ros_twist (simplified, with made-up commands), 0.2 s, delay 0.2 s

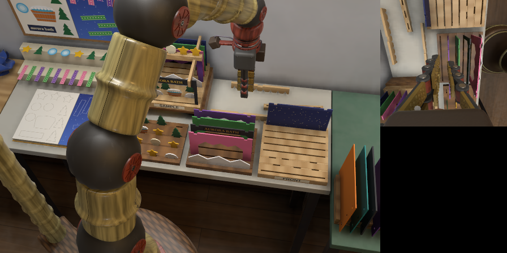R 586 132 230, 2 -1 -100, -83 -55 -1, 13. Base. Camera -62 -368 1172, 39 45 -81, 70 -71 -6

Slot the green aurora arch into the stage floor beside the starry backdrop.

twist: {linear: {x: -0.158, y: 0.109, z: -0.102}, angular: {x: 0.00, y: 0.00, z: 0.00}}
gripper: {position: 0.013}
cmd_vel: {linear: {x: 0.000, y: 0.000}, angular: {z: 0.00}}
